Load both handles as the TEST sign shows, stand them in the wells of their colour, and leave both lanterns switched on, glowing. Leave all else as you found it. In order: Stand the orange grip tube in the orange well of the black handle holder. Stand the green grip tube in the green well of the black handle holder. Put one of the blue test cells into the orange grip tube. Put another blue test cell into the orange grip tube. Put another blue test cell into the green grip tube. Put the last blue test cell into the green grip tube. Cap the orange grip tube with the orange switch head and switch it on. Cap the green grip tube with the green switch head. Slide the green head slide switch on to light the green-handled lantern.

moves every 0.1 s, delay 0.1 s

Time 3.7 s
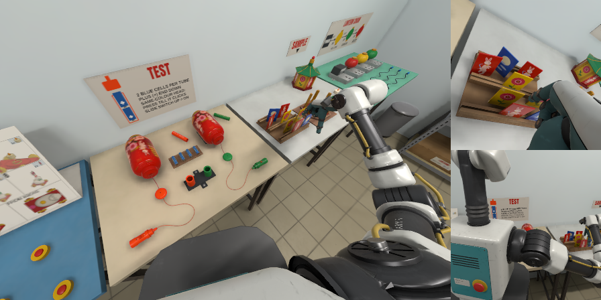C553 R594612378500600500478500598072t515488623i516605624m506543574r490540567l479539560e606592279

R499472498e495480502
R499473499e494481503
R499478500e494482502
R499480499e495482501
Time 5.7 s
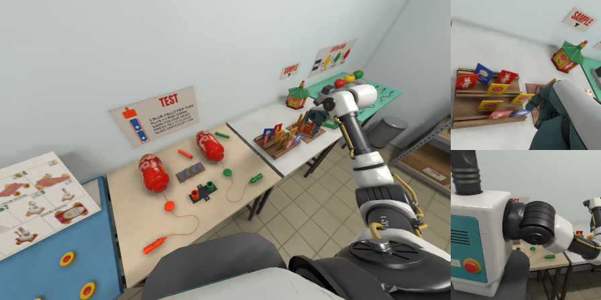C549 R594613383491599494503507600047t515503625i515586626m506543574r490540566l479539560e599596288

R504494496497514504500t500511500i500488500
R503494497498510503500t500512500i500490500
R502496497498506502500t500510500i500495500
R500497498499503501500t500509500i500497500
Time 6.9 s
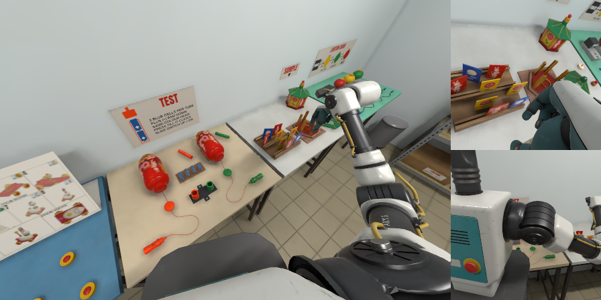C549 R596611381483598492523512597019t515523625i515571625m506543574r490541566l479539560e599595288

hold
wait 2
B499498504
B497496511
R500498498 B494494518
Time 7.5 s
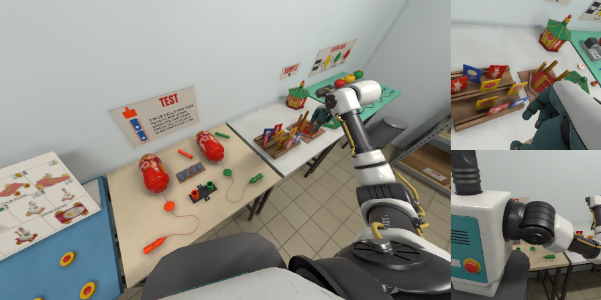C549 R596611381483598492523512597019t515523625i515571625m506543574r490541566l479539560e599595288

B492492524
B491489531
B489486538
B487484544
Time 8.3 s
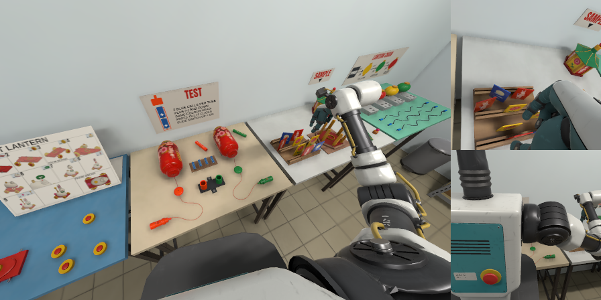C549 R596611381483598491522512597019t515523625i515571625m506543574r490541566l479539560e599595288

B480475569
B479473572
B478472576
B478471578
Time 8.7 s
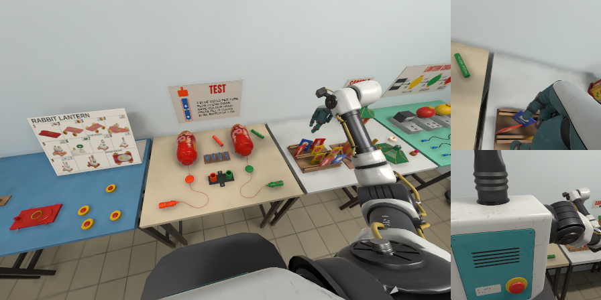C549 R596611381484598491523512597019t515523625i515571625m506543574r490541566l479539560e600595290

B477470582
B477469583
B477469584
B476469586
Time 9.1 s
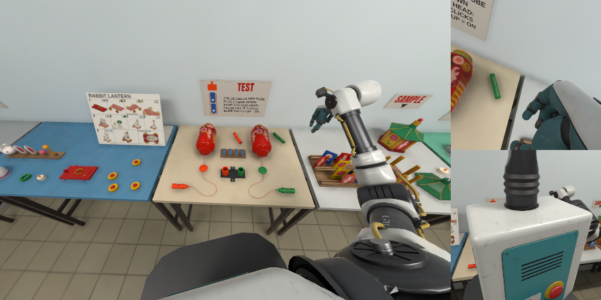C549 R596611381483598492523512597019t515523625i515571625m506543574r490541566l479539560e599595289

B476469586
B476469585
B476469583
B477470582
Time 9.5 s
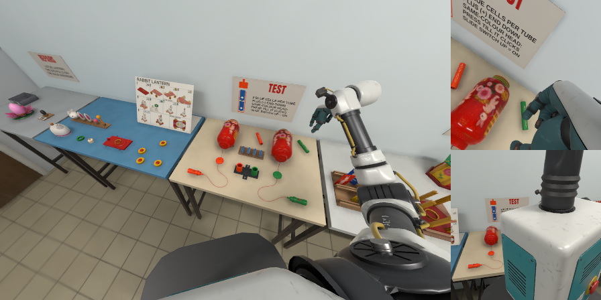C549 R596611381484598491523512597019t515523625i515571625m506543574r490541566l479539560e599595289

B478471579
B478472577
B479472575
B480474571
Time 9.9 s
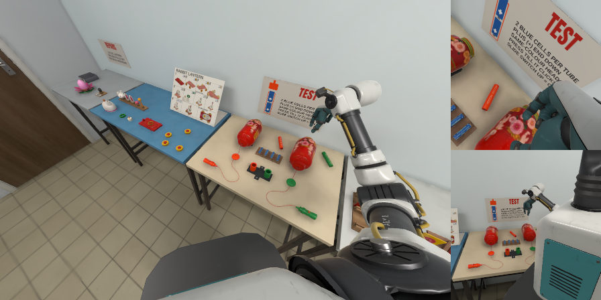C549 R596611381483598491522512597019t515523625i515571625m506543574r490541566l479539560e599595288

B481475567
B482477563
B483479558
B484482553
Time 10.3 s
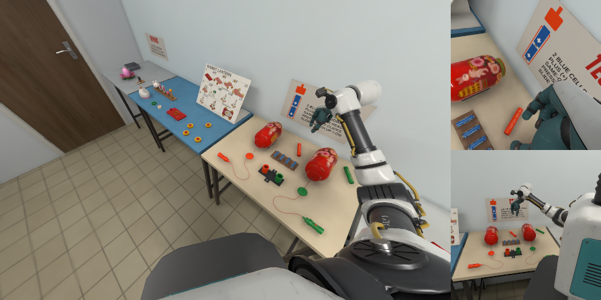C549 R596611381483598492523512597019t515523625i515571625m506543574r490541566l479539560e599595289

B486484546
B488485541
B490487535
B492490528
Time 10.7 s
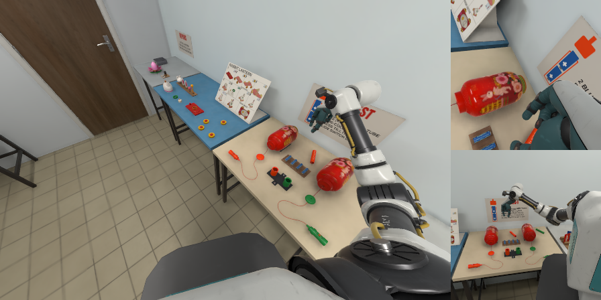C549 R596611381484598492523512597019t515523625i515571625m506543574r490541566l479539560e599595289

B493493522
B495495515
B497497508
hold
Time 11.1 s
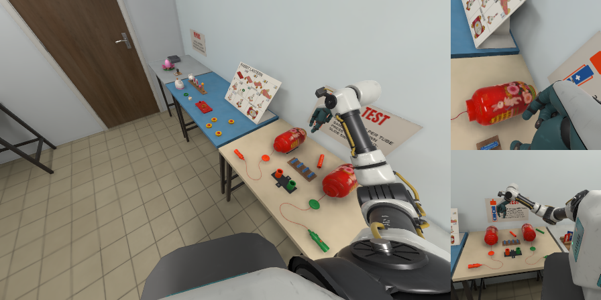C549 R596611381483598491523512597019t515523625i515571625m506543574r490541566l479539560e599595288

hold
hold
R501501500500503500500
R505505500500508500500
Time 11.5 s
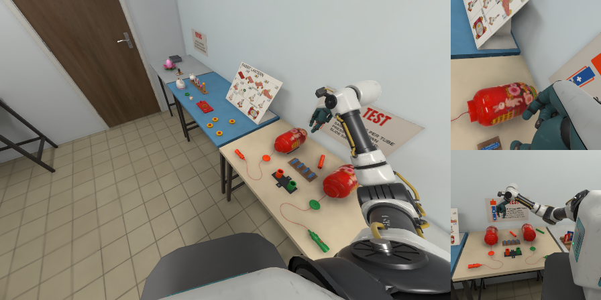C549 R596611381483598492523512597019t515523625i515571625m506543574r490541566l479539560e599595288

R511514500500517499500
R517522501501525499500
R519527502502530499500
R521530501502533499500
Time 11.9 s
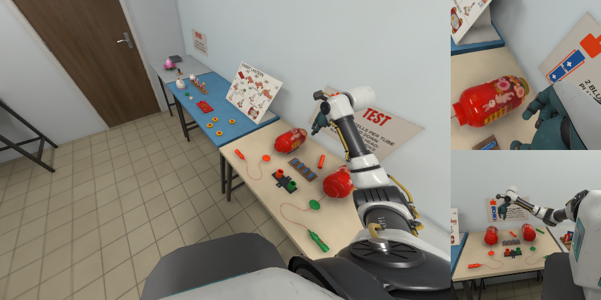C549 R600617382483598496544512589019t515523625i515571625m506543574r490541566l479539560e597598287

R520530499503534499500
R520530498505534499500
R520530496506533498500
R520529495506533497500
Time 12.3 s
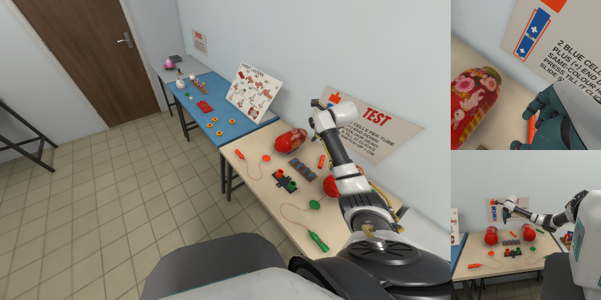C549 R610630383484598508581508559019t515523625i515571625m506543574r490541566l479539560e591606286

R518529493507533496500
R516529492508532496500
R515529491508532495500
R515527490508531494500
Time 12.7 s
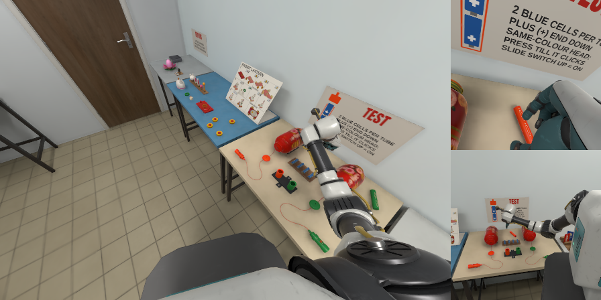C549 R618644381496597523599500515019t515523625i515571625m506543574r490541566l479539560e583612286

R512524489509528493500
R510523489509526492500
R508520490508523492500
R507516490508521492500
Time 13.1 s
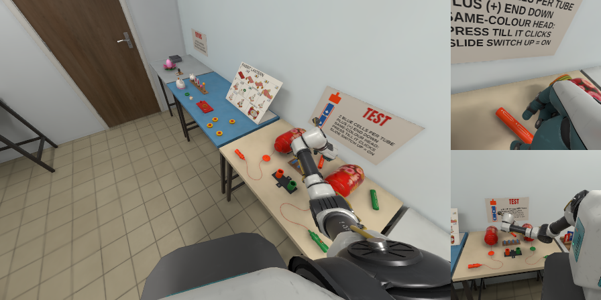C549 R625655377517593532596492473019t515523625i515571625m506543574r490541566l479539560e574616289

R506513491507517493500
R505511492505513495500
R503507495504508497500
R501504497502504498500
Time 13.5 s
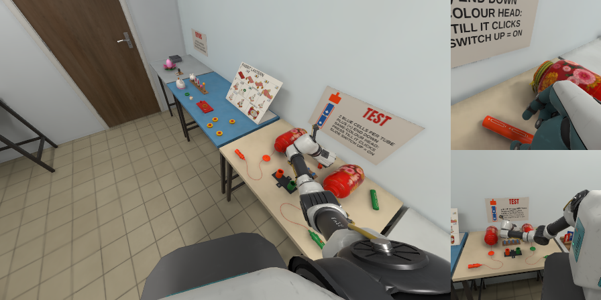C549 R629662374535587534585486449019t515523625i515571625m506543574r490541566l479539560e569616293

R500501498
hold
hold
R501500496
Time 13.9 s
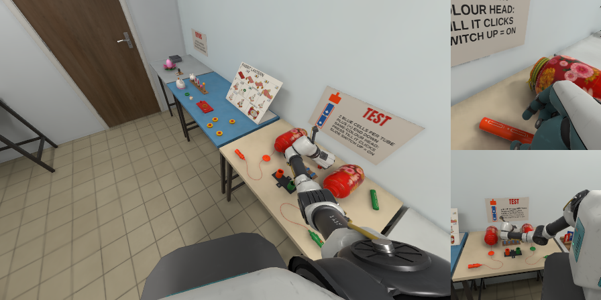C549 R629663374537586535583486446019t515523625i515571625m506543574r490541566l479539560e568615294

R502503495
R502507496
R500510498
R498510499
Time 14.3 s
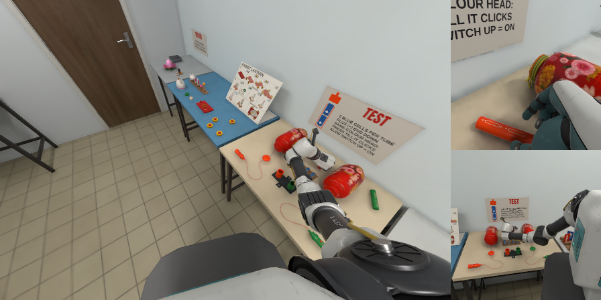C549 R630666373537586535583486446019t515523625i515571625m506543574r490541566l479539560e568616294

R498508499t500506500i500496500
R499505499
Rt500506500i500496500
Rt500505500i500496500
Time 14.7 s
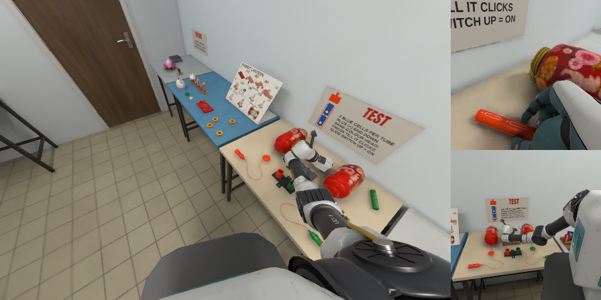C549 R630670373537586535583486446013t515528625i515568625m506543574r490541566l479539560e567615295

R500499498t500505500i500496500
Rt499504500i500496500
Rt499505500i500495500
R499499499t499504499i500496499r500500499
Rt500510496i501490497m500500498r500500497l500501498
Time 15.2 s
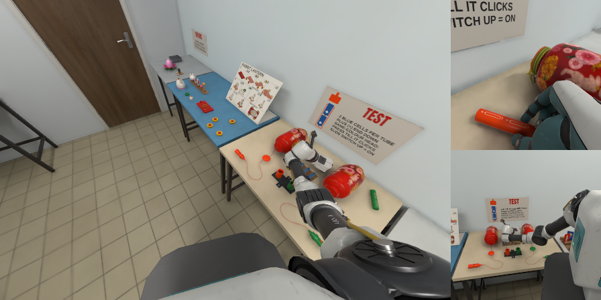C549 R630670373537586535583486446007t516532625i515564626m506543574r490541566l479539560e567615295

R499497499t501516494i503485495m500500497l500500497
R499494499t501517494i503484495m500500497r500500497
R499491499t501512497i502488497m500500497r500500497l501500497
R497489499498498499500t500506498i500493498m500500497r500500497
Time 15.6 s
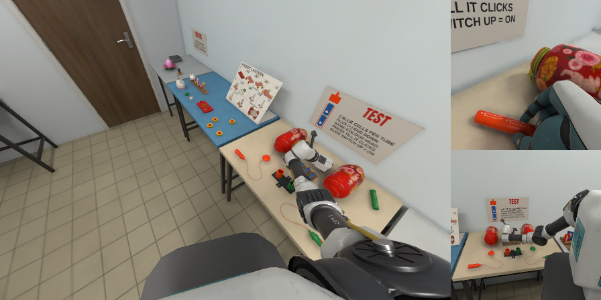C549 R630669373537586535583486446005t516534624i516563625m506543571r490540563l479539557e567615295

R489483498491494498500m500500497r500500497l501501498
R480476498484489496500m500500497r500500497l500500498
R471472498478485496500t501508498m500500497l500500498
R466472497474482496500t501510498i501491498m500500497r500501497l500500498
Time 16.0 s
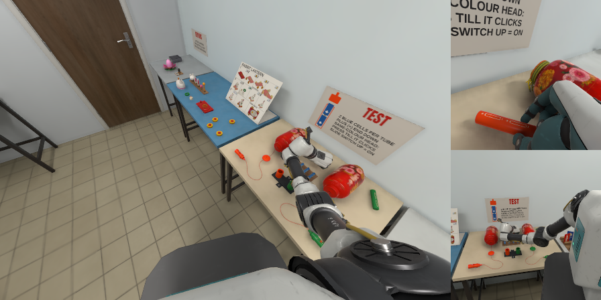C549 R624662372537590525588475459006t515533624i515563625m506544567r490540560l479540554e566617293

R463474495473481496500t501511497i502490497m500500497l500501498
R460476494472481496500t501513496i502488496
R459478493472482497500t501514495i502485495m500501498r500501499l500501499
R459479491471482498500t501516495i502484495l500501499
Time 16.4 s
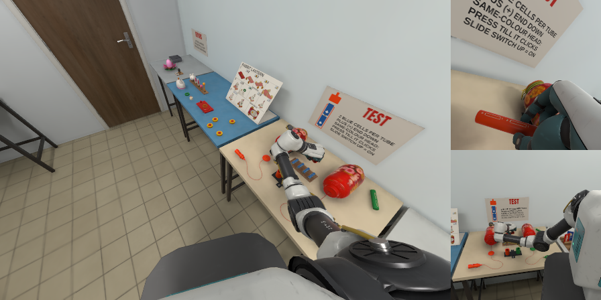C549 R609652369539592498592461497005t516534624i515563625m506544564r490541557l479540552e561620291

R458481489471481499500m500501499r499501499
R457483488472481500500r499501499
R458486486472482500500i503483494
R460488486472482501500
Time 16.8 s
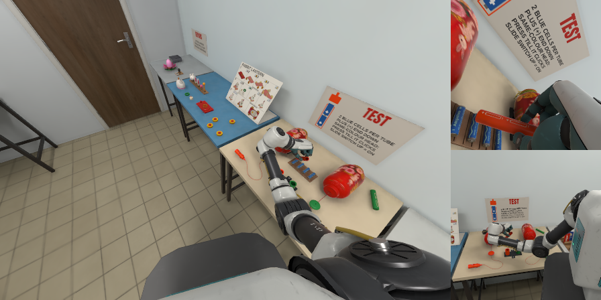C549 R591645364544585473587467537005t516534624i515563625m506545563r490542556l478541551e551623289

R463491485474483501500
R465493486476484501500t501513496i502486496
R471496487480487501500t501508498i501492498r500501499
R478498490485490502500t501507498i501493498r500501500
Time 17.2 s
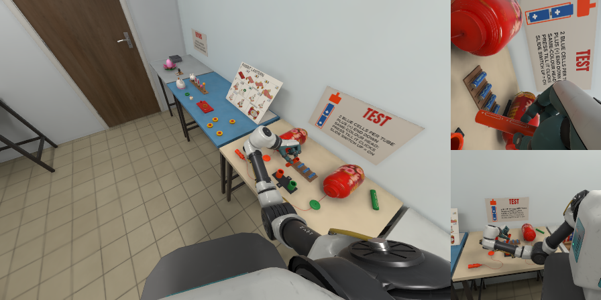C549 R577641358552572455575487565005t516534624i515563625m506545563r490542556l478541551e541625287

R484500492489493502500
R488502494492495501500
R493502496495497500500m500500501
R496501497
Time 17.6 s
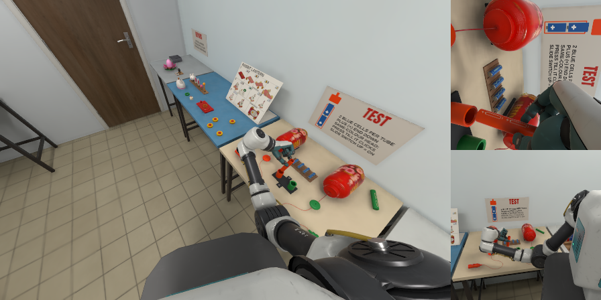C549 R571642355555567450569498573006t516533624i515564625m506545563r490543556l478541551e535626285

R498500498499499500500
hold
hold
hold
R499497499501500500500
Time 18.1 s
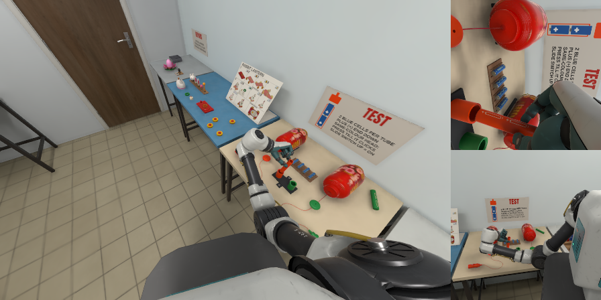C549 R570642354556565449567500574006t516533624i515564625m506545564r490543556l478541551e535626284

R498496499502501501500
R497497500
R498500500501500500500
R499503499
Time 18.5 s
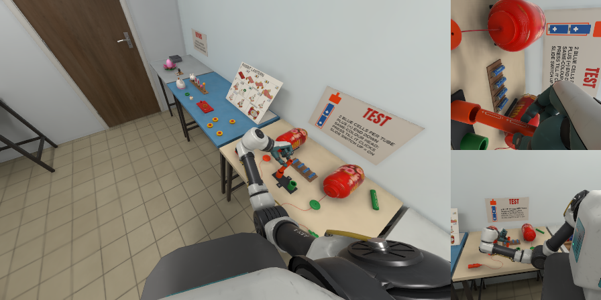C549 R570642355555567450568500574006t516533624i515564625m506545564r490543556l478541551e534626285

R500503498
R500501498
R501500497
R501500497499500499500
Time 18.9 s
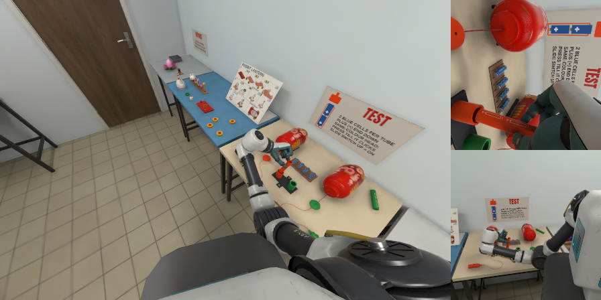C549 R570644355555567450567499574006t516533624i515564625m506545564r490543556l478541551e534627284

R499502499498500497500
R497503501497500496500
R496503502497500496500
R496503502497500496500
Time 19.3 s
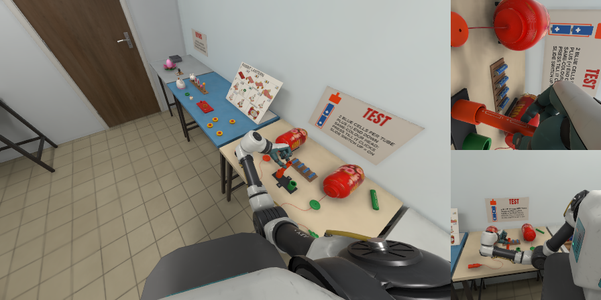C549 R570645355558563448567499574006t516533624i515564625m506545564r490543556l478541551e534627284

R495503502497500496500
R496503502497500496500
R496503502497500497500
R496503502497500497500
